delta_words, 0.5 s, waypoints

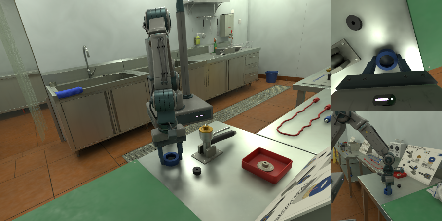R -27 411 573, -1 100 0, -97 -1 -26, 57. Base. Camera 1205, -4 36 93, 99 11 0

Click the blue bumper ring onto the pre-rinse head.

R up 80 ccw 1 close 10 B501500500
